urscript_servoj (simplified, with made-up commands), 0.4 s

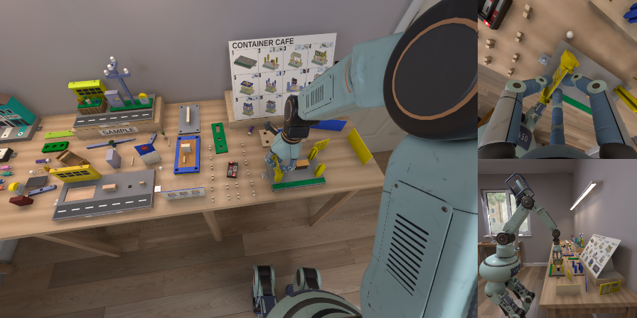R joints -9 22 113 4 34 84, 419 91 841, 0 7 -100, 21 -98 -7, 18, tips 0 -17 146, 15 8 146, -14 9 146. Torso joints 214. Base. Camera 45 213 1448, 54 2 -84, 4 -100 0
servoj([-0.1651, 0.3901, 1.9695, 0.0703, 0.5972, 1.4638])
rq_move(223)
set_thumb([0.000, -0.017, 0.146])
set_index([0.015, 0.008, 0.146])
set_middle([-0.014, 0.009, 0.146])
set_torso([0.214])
set_base([0.000, 0.000, 0.0000])

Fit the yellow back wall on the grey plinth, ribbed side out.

servoj([-0.1155, 0.3021, 1.9088, 0.0712, 0.7609, 1.2067])
rq_move(214)
set_thumb([0.000, -0.020, 0.147])
set_index([0.017, 0.010, 0.146])
set_middle([-0.017, 0.010, 0.147])
